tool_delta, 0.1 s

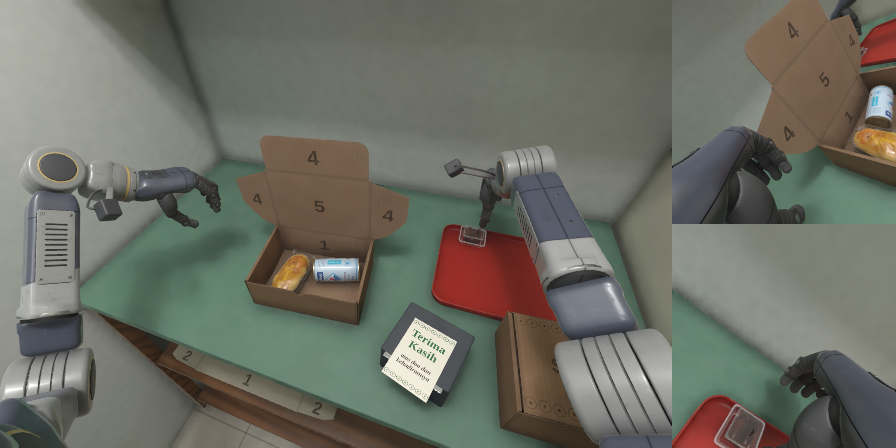R 305 485 534, 4 99 10, 35 -10 93, 69, tips 14 5 125, 21 89 126, 4 89 126, -13 90 121, -28 92 108. L -296 410 475, 19 97 16, -74 25 -63, 36, tips 15 -21 124, 21 -72 126, 4 -72 126, -13 -73 121, -27 -75 109. Base. Camera 1411, -4 69 72, 100 6 0

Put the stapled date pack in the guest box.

R500494534500500499504t500498500i500502500m500502500r500502500l500501500 L500500500500500500501t500500500i500500500m500500500r500501500l500501500
